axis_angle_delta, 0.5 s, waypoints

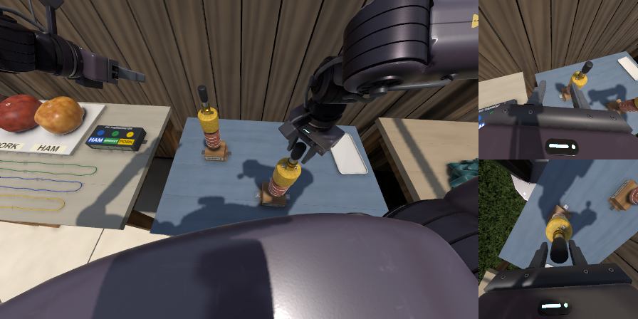R 323 -215 377, 0 0 -100, 89 45 -1, 42. L 576 191 491, 60 -46 -65, -60 -80 0, 48. Base. Camera 121 -12 741, 50 -10 -86, -19 -98 0

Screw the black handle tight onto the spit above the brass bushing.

right position: 0.0 0.1 0.1; rotation: 0.00 0.00 1.00 27.9; gripper: 2.4
left position: 0.1 -0.1 0.0
base: 0.0 0.0 0.0
